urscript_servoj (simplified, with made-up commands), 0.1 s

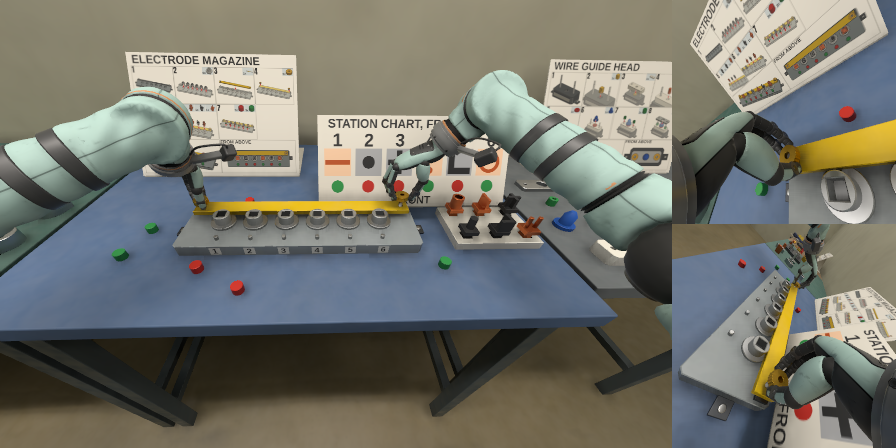R joints 104 54 -54 59 138 -96 -16, 699 -167 67, 0 0 -100, 27 96 0, 20, tips 12 23 104, 18 55 105, 3 56 105. L joints 103 61 -60 86 93 -113 110, 706 242 56, 0 0 -100, -87 -49 0, 19, tips 12 -23 104, 19 -55 105, 3 -55 105. Torso joints 72. Base. Head -3 18. Camera 295 -5 341, 76 -5 -65, -5 -100 2
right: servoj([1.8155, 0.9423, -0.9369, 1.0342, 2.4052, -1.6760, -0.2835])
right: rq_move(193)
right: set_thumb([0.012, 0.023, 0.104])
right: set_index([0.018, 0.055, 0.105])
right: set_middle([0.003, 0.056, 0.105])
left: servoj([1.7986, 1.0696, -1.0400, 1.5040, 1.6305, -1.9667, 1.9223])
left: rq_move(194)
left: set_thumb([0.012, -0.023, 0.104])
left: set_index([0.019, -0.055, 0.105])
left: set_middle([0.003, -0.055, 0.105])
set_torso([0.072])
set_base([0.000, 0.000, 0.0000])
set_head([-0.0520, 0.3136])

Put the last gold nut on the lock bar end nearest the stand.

right: servoj([1.8089, 0.9445, -0.9355, 1.0417, 2.4007, -1.6696, -0.2849])
right: rq_move(240)
right: set_thumb([0.015, 0.045, 0.096])
right: set_index([0.017, 0.041, 0.100])
right: set_middle([0.004, 0.048, 0.102])
left: servoj([1.7961, 1.0704, -1.0399, 1.5038, 1.6290, -1.9641, 1.9202])
left: rq_move(240)
left: set_thumb([0.014, -0.046, 0.096])
left: set_index([0.017, -0.041, 0.100])
left: set_middle([0.003, -0.046, 0.102])
